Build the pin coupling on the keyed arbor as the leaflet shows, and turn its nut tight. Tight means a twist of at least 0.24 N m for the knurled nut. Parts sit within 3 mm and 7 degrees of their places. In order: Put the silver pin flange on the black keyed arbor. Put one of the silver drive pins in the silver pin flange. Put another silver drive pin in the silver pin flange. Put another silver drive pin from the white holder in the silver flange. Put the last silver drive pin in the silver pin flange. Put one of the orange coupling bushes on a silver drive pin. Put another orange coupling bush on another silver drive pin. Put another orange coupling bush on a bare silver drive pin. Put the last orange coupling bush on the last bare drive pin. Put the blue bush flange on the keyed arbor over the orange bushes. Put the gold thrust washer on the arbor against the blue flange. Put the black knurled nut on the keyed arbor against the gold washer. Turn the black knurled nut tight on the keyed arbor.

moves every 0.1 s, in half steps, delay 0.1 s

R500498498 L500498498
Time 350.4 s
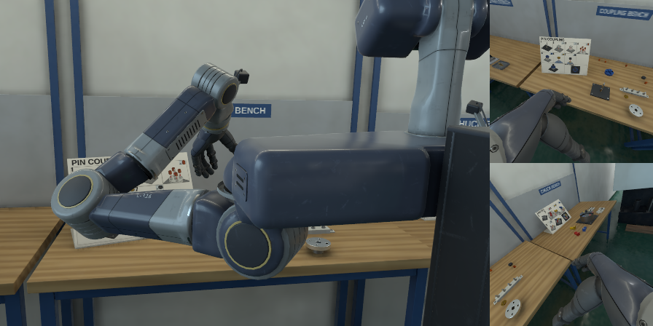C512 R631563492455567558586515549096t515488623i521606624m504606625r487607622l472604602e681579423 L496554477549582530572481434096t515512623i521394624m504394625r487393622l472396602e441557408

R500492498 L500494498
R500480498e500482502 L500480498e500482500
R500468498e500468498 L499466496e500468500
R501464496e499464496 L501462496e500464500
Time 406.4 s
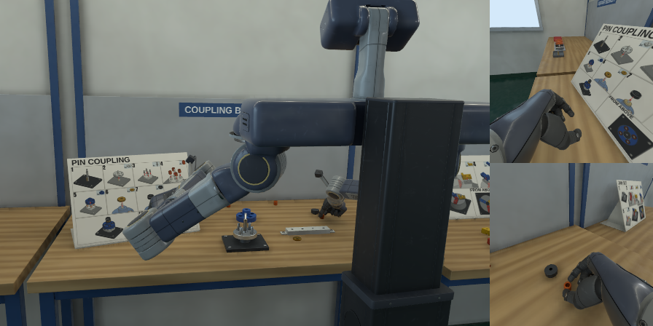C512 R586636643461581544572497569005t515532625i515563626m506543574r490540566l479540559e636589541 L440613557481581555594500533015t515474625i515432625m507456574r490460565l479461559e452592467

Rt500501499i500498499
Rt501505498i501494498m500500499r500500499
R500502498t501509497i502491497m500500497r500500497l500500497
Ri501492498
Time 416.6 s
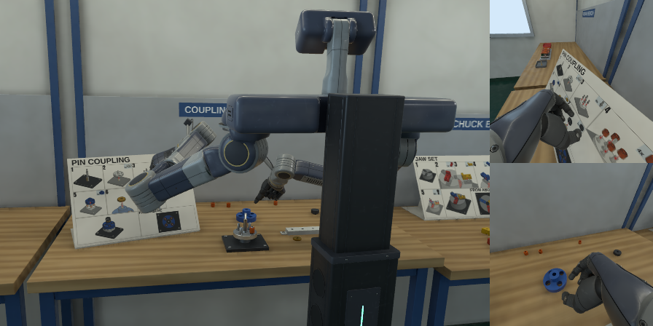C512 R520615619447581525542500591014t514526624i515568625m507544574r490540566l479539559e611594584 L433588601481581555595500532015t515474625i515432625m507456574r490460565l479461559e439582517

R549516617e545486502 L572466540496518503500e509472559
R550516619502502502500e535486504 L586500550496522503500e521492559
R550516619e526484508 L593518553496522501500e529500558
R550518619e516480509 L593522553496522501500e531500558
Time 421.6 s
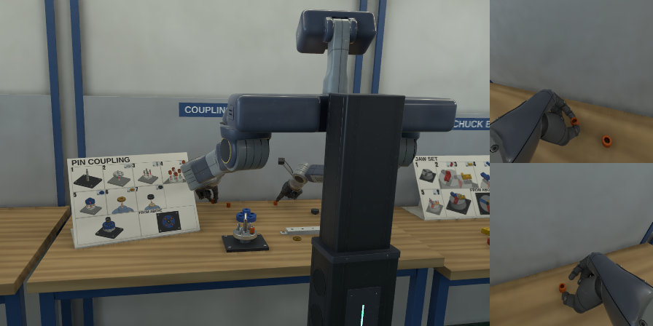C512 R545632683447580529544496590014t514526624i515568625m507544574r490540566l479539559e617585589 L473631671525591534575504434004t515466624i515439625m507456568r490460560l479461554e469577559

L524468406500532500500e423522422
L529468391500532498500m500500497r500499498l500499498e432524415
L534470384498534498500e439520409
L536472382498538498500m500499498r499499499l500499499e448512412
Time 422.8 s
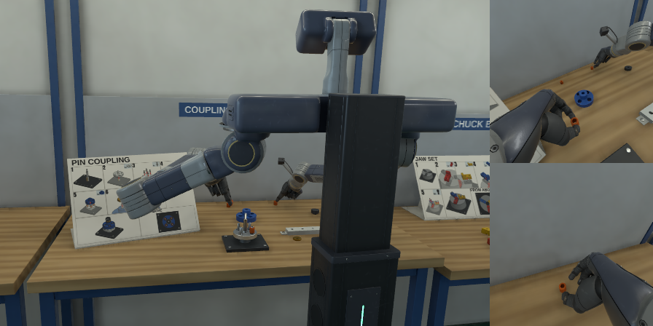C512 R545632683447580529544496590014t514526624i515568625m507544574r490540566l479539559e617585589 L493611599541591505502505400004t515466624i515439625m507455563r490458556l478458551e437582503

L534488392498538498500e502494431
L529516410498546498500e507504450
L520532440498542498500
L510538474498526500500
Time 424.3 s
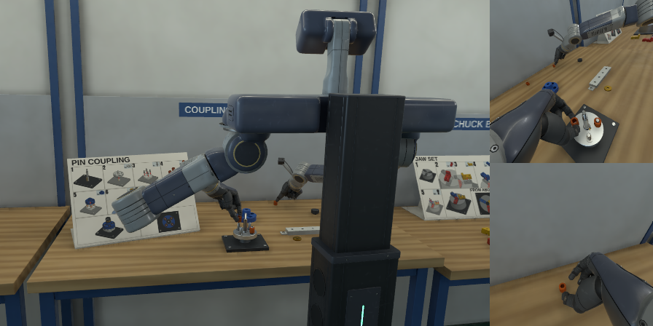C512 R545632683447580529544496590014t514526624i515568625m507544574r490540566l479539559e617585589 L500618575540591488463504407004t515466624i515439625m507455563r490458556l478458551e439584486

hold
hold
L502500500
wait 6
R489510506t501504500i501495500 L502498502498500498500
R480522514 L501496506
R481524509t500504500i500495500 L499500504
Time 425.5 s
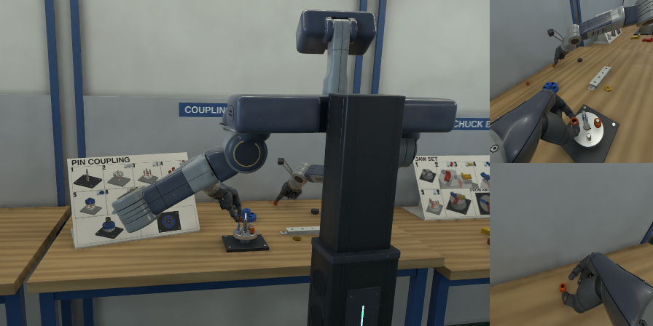C512 R544633684447580529544496590013t515527624i515567625m507544574r490540566l479539559e615585589 L500618576541591488463504407004t515466624i515439625m507455563r490458556l478458551e439584487

R492518503t500504500i500495500 L500504500
R500510498i500495500 L502506498
Rt500504500i501495500 L504506497
Rt500502499i500496499 L504508497
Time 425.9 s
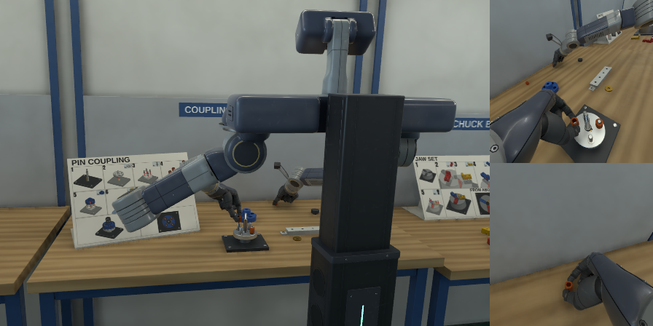C512 R541637685447580529544496590005t515532624i515561626m507544574r490540566l479539559e611585590 L500618577541590487463503407004t515466624i515439625m507455563r490458556l478458551e439584488

Rt501507498i501493497m500500498r500500497l500500498 L502508500
Rt501508498i501492497m500500497 L500506500
Rt501509498i502492498m500500497r500500497l501500497 L502506498
Ri501492498m500500497r500500497
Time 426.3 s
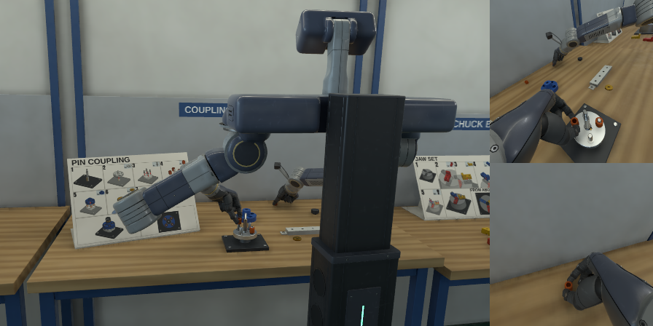C512 R542637685447580529544496590004t515532624i516559625m507544572r490540564l479539557e611585590 L500620577541590487463503407004t515466624i515439625m507455563r490458556l478458551e440585488

Rm500500497r500500497l501500498
Ri501491497m500500497r500500497l500500498
hold
Rm500500497r500500497l500500498
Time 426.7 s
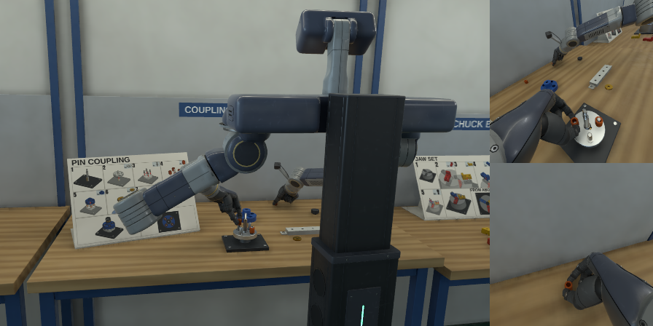C512 R542637685447580529544496590004t515533624i516560626m507544568r490540561l479540555e611585590 L500621576541590487463503407004t515466624i515439625m507455563r490458556l478458551e440586487

hold
R502488498500496502500m500500497r500501498l500501498 L502504500t501495499i501504499
R501468496500488502500 L502512500t500501500i500501500
R495454470500478500500m500501498r499501499 L502516498t500501500i500499500
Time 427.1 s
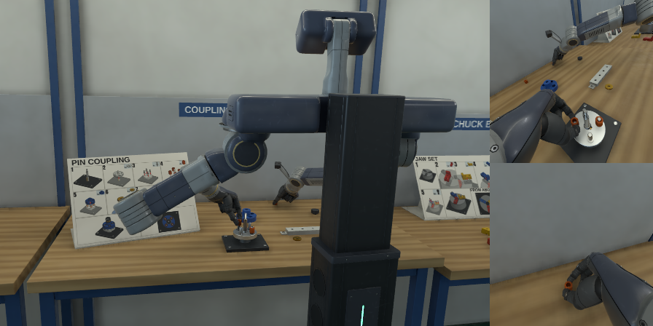C512 R542635685446580528542497591004t515532624i516559625m507544565r491540558l479540552e611585590 L500622577541590487463503407005t516467625i516439625m507455563r490458556l478458551e440586487

R483456428500468500500e561498491 L502514498t500503500i500497500
R474466397500462500500r499501499l500501499e568506482 L502510498t500503500i500496500
R467472382500462500500e559512477 Lt500506500i500495500m500500502r500501502l500501502
R464476376498464500500e549510477 L500496498m500502506r500503503l500501504
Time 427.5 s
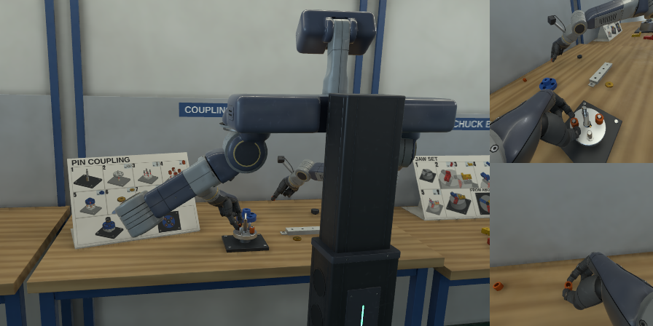C512 R537627668441580515520496598005t515532624i516559625m507545563r490541557l478541551e623585588 L500625576541590487463503407010t515470625i516435625m507455563r490458556l478459551e441587487

R464478376498462500500r500502499e544502482 L500492498m499502507r500501506l500501503
R464480376500458500500e538496487 L502482498m499501507r500501504l501502503e491488506
R464480378500458500500e533490492 L502460498500500502500m500500502l501501503e486478511
R464478378498458500500e526484497 L497448519508504513500m500500502r500500502l501501504e478466534
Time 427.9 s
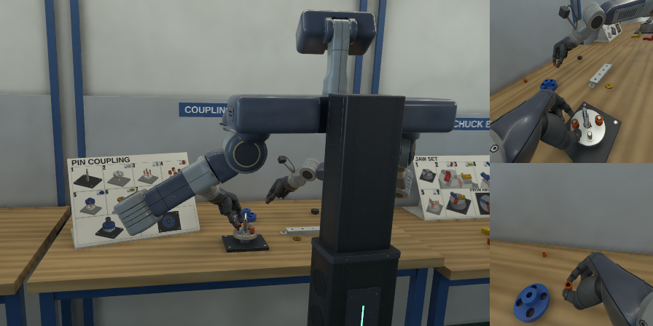C512 R529622641440580498491496599005t515532624i516559625m507545563r490543556l478542551e633587583 L500621576541590487463503407015t515474625i516432625m506457571r490460562l478461556e440586487

R464478376498458500500e518482501 L491452554518512531500m500500502r500500502l500500503e468456573
R464478376498458500500e511480506 L485462588523514539500r500500502e471450603
R464478378498458500500e504478511 L479474611520512535500m500499502r500500502e485454610
R464478378500460500500e494480513 L475484620520512533500r500500502e497460610
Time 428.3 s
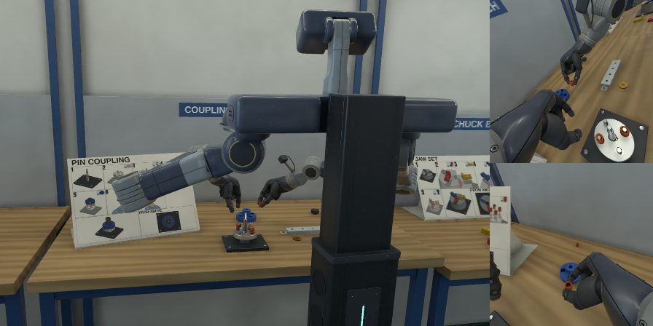C512 R521617614443580479461496592005t515532624i516559625m507545563r490543556l478542551e638584583 L497612591519598497455506411015t515474625i516432625m506457573r490460564l478461559e435577501

R464478376500462500500e485486517 L473486621523512537500e508462602
R464482378500462500500e477488518 L473486621525512538500e515464595
R465486384500462500500e469484522 L475488620525512540500e524466591
R474500413500466500500 L473490621523512539500e532470588
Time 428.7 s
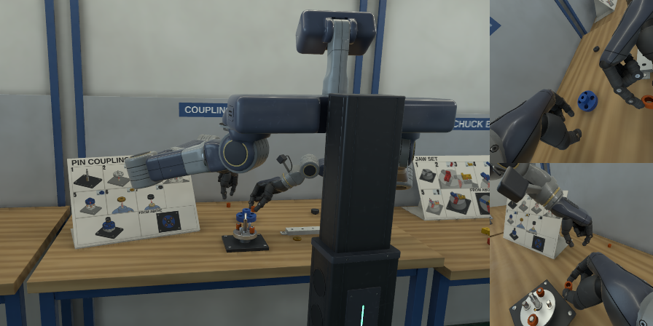C512 R513613588452580464437496577005t515532624i516559625m507545563r490543556l478542551e635581586 L490609619493599512445506417015t515474625i516432625m506456574r490460566l478461559e436568524

R489518459498474500500 L471492621520512535500e537476581
R496522491498486500500 L472496615522512535500e539482570
R500514500 L476502606525512538500e541488562
R502508498 L483516574522510535500e534502545
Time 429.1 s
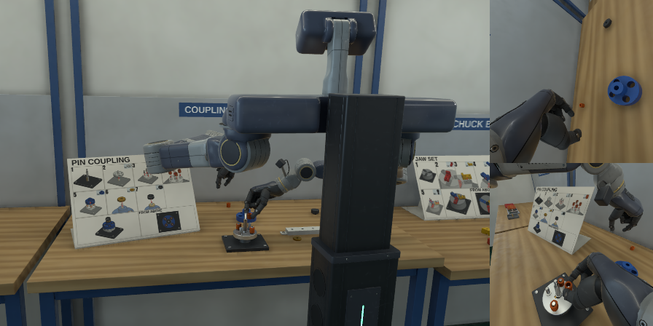C512 R511616579458580457425497566005t515532624i516559625m507545563r490543556l478542551e631578589 L483608646469591529436503423015t515474625i516432625m506456574r490460566l478461559e444562542

L491534530514508522500e517514517
L496536503506504511500
L495520495
hold
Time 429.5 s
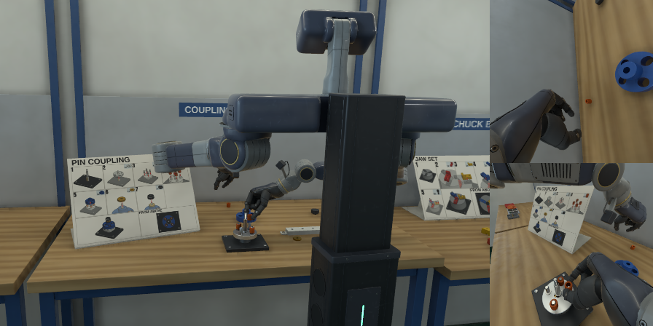C512 R511617579458580457425497566005t515532624i516559625m507545563r490543556l478542551e631578589 L481613653458582538432499426015t515474625i516432625m506456574r490460566l478461559e448563547

hold
hold
L502500498
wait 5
R502504498
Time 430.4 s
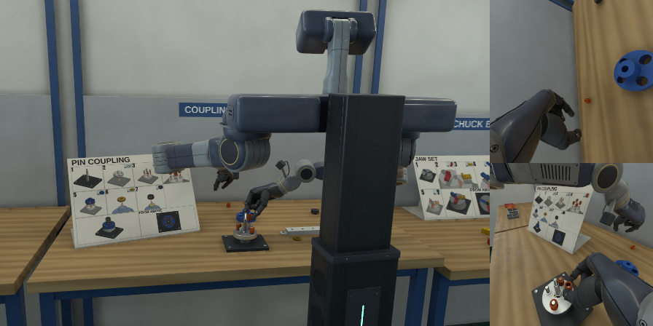C512 R511617579458580457425497566005t515532624i516559625m507545563r490543556l478542551e631578589 L481613653458582538433499426015t515474625i516432625m506456574r490460566l478461559e448564547

R501508496
R501508496
R502508498
R502508500
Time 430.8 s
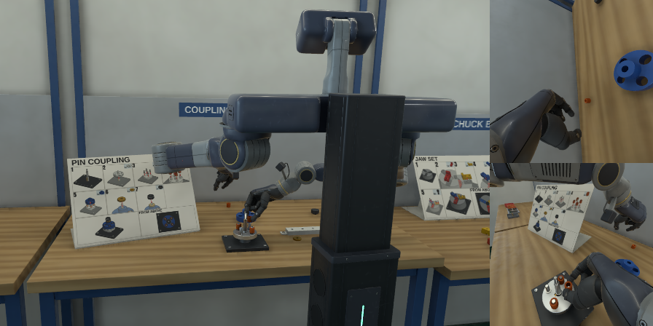C512 R511619579458580457425497566005t515532624i516559625m507545563r490543556l478542551e631579588 L481613653458582538433499426015t515474625i516432625m506456574r490460566l478461559e448564547

R502508498
R502506498
R502506498
hold
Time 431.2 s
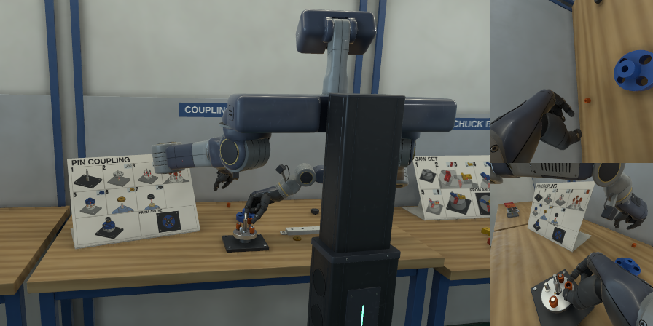C512 R511621579458580457425497566005t515532624i516559625m507545563r490543556l478542551e631580587 L481613653458582538433499426015t515474625i516432625m506456574r490460566l478461559e448564547

R500500498
hold
hold
hold
R502508498t500505499i501496499 L509510517502502500500
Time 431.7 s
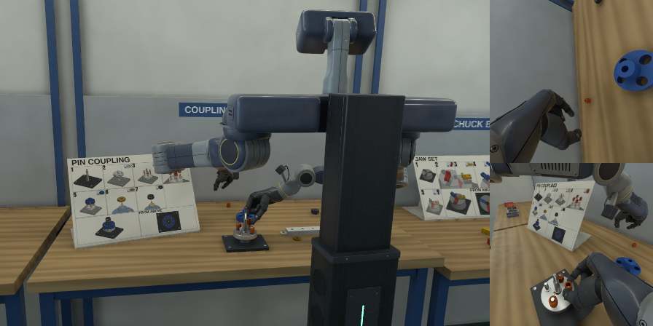C512 R511621579458580457425497566005t515532624i516559625m507545563r490543556l478542551e631581587 L481613653458582538433499426015t515474625i516432625m506456574r490460566l478461559e448564547

R502516498t500501500i500499500 L519522539
R502518500t500499500i500501500 L529534560502504498500
R502514500t500498500i499502500 L533542573504506497500
Rt500496500i499504500 L533550569504508497500
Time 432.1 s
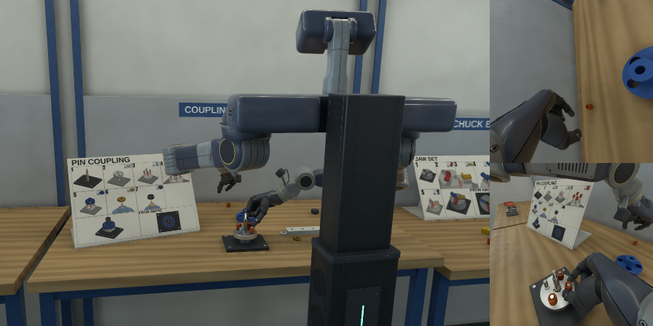C512 R511624579458580456425497566007t515531625i516561626m507545563r490543556l478542551e631582587 L485619664460583540431501428015t515474625i516432625m506456574r490460566l478461559e455566553

R502498498t500493500i499508500m500500502r500499502l500499501 L528552554504508499500
R501494496t500487500i500514500m500498504r500498504l500499504 L515542526504504499500
R499490496m500497505r500497505l501498506 L505530505
R499472496m499499507r500499506 L499518496
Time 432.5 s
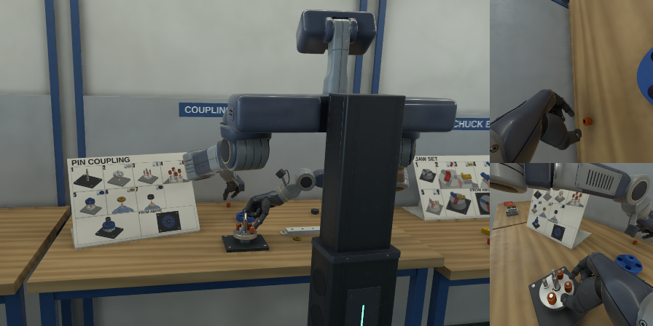C512 R511624579458580457425497566022t515520625i515572626m507544566r490541559l478540553e631583586 L490630674462582542428503430015t515474625i516432625m506456574r490460566l478461559e469572561

R502456502500502500500m499500506l500500502e504478511 L499508496
R521448525500516500500i500501500r500500504l500500502e521480502 L499502496
R542450552500530500500m500501502r500500502 L502500498
R558460573498534498500r500500502l500500502
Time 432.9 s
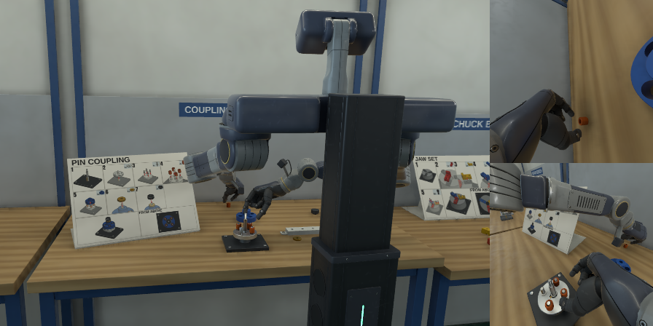C512 R514615583455580460431497572028t515516625i515576626m506543573r490540565l478539558e633579587 L490632674463582543428503431015t515474625i516432625m506456574r490460566l478461559e470573561

R566472586498534498500
R567478594498532498500l501500501e551480479 L501498496
R567482594498532498500e544478482
R562490585498534498500e533492480
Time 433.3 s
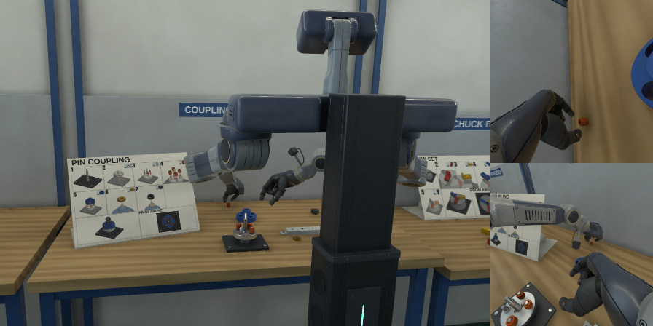C512 R528609603446580472451499587029t515516625i515577626m506544574r490541566l479539559e645577582 L490632674462582543428503431015t515474625i516432625m506456574r490460566l478461559e471573561

R553502570500532498500e521506480
R529520539500522500500e507516484
R508534511500510500500
R500524498
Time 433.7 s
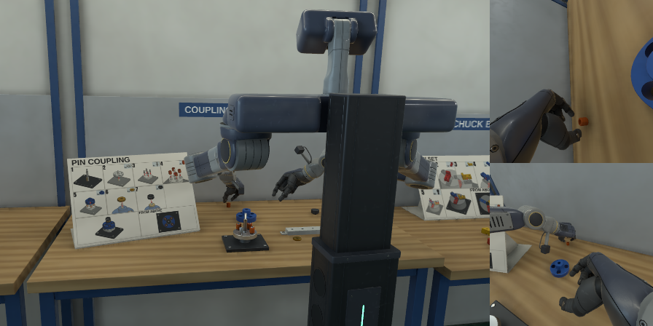C512 R537611616442579481469500595029t515516625i515577626m506544574r490541566l479539559e650577578 L490632674462582543428503431015t515474625i516432625m506456574r490460566l478461559e470573561

hold
hold
hold
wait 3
L499496494
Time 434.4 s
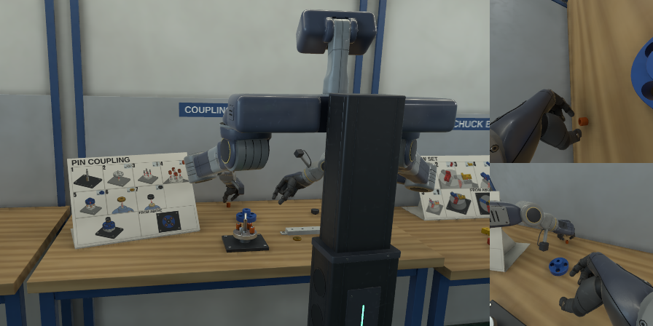C512 R537613616442580482470500595029t515516625i515577626m506544574r490541566l479539559e650580577 L490632674462582543428503431015t515474625i516432625m506456574r490460566l478461559e470573561

hold
hold
hold
L502510498t500494500i500505500
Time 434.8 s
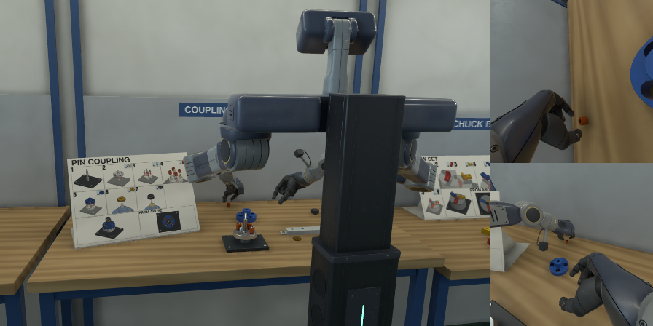C512 R537613616442580482470500595029t515516625i515577626m506544574r490541566l479539559e650580577 L490632673462582543428503431015t515474625i516432625m506456574r490460566l478461559e470573561

L502520498
L501522496t500495500i500505500
L501516496t500495500i500505500
L501508496t500495500i500505500
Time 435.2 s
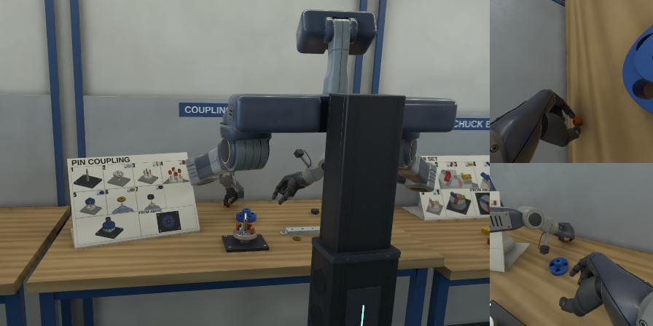C512 R537613616442580482470500595029t515516625i515577626m506544574r490541566l479539559e650580577 L490636674462582543428503431007t515468625i516437626m506456574r490460566l478461559e472575561

L501502496t500499500i500502500
Lt501495498i501505498m500500499r500500499
Lt501491497i501509497m500500497r500500497l501500497
hold
